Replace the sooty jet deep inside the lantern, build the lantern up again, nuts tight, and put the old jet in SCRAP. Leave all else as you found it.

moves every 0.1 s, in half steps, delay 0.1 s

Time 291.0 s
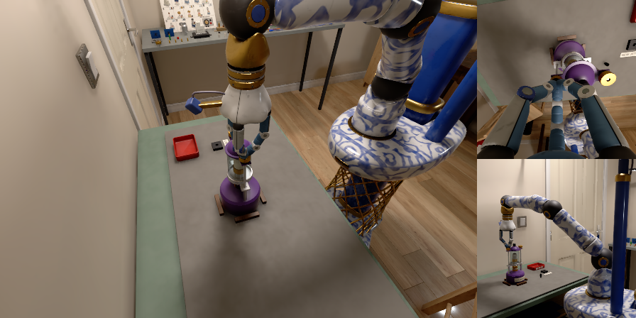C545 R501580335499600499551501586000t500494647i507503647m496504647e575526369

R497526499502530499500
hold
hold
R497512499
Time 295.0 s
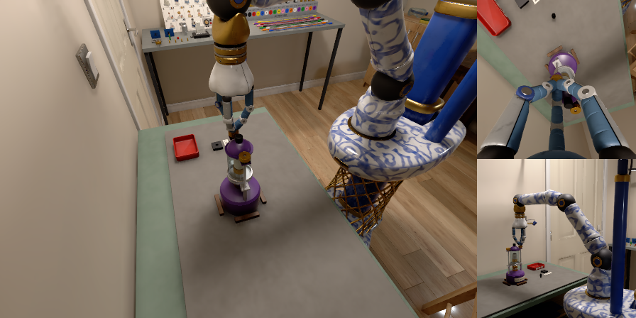C545 R495579356500600500585500447000t500493647i507504647m495504647e567517394

R500502500503396501500
R500502500501396502500i495498497
R500502500500402500500e497500506
R500508500500438500500
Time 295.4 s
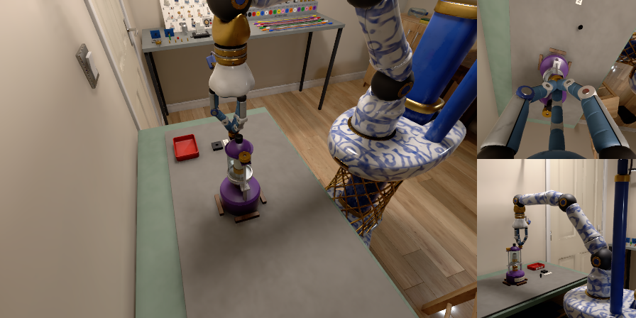C545 R495579356500600500598500519000t500493647i507504647m495504647e566518396

R500518500500476500500
R501520502
R498526501t500506497i492497496m506496496
Rt500509496i490495495m509494495
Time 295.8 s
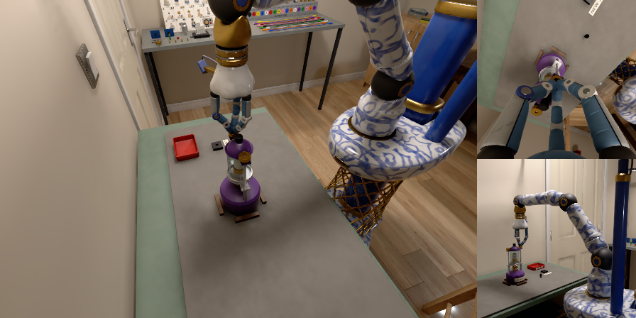C545 R495580356499600499595501530000t500493647i507503647m495504647e567517397

Ri489495495
Rm510494495
hold
R498526501501510497500t500508496
R498526501501548497500t500510496i489495495m510493495
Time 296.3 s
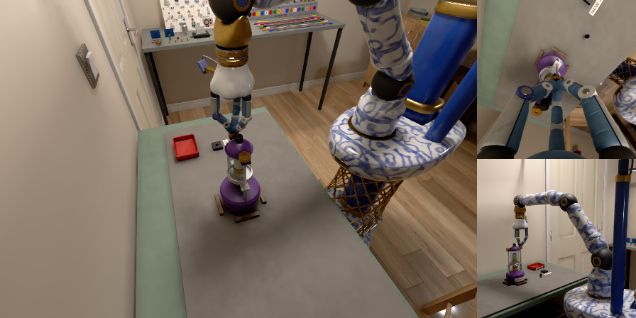C545 R495580356499600499596501528000t500493647i507503647m495504647e567517397

R498526501501590497500
R497526499501610497500
R498526501498616496500m510493494
R498526501498616496500
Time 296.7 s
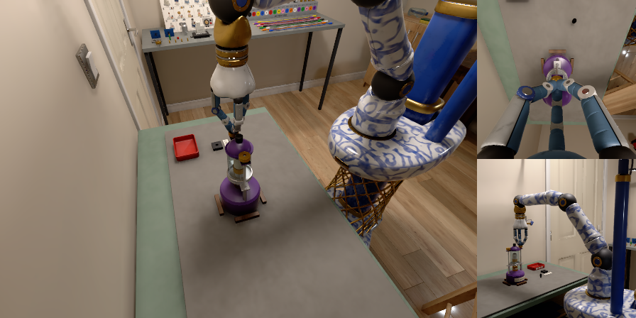C545 R495580356499600499591501458000t500493647i507503647m495504647e568517394

R500526500500616496500
R499528498501616497500
R499526498501616497500
R499526498499616498500
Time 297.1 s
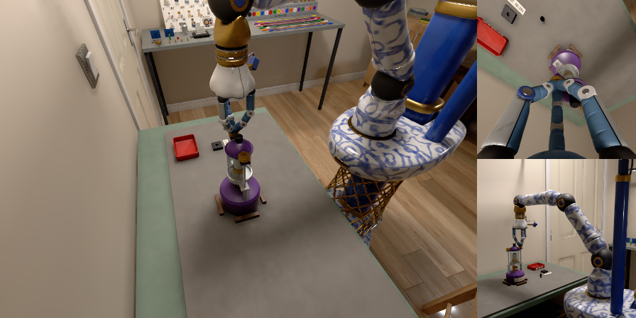C545 R495580356499600500530500405000t500494647i507503647m495504647e569517391

R499526498498616496500
R499528498498616496500
R499526498498616496500i489494494
R499526498499616498500
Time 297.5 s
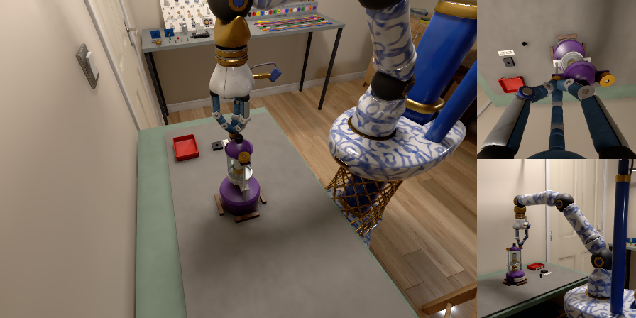C545 R495580357499600499449499414000t500494647i507503647m495505647e570517389

R499528498501616497500
R499526498501616497500
R496526497499614498500
R497526499499616498500
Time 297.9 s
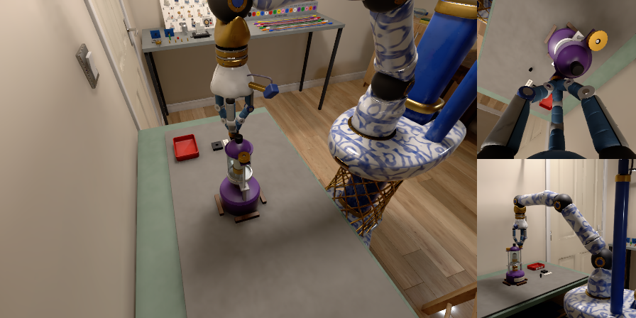C545 R495580356499600500402499479000t500494647i507503647m495505647e571518385

R499526498499616498500
R496526497499616498500
R496526497499616498500
R496526497499616498500
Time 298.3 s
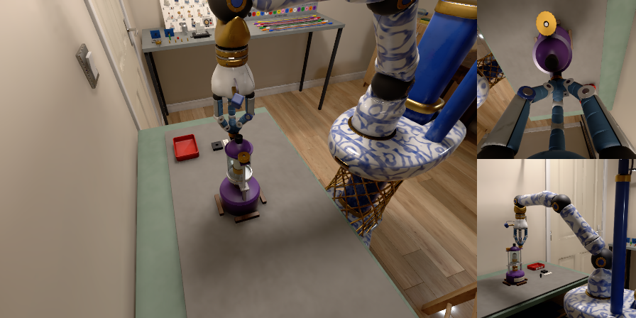C545 R495580357499600500419500558000t500495647i508502647m496506647e573519382

R498526496499616498500
R498528496499616498500
R498526496501618497500
R498526496501618497500
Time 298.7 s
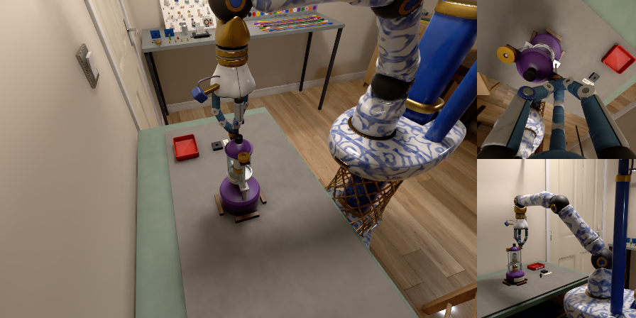C545 R495580357499600500488500599000t500495647i509501647m497506646e574520379

R498526496499616498500
R500528500499616498500
R499526498500610496500
R497526499500570496500
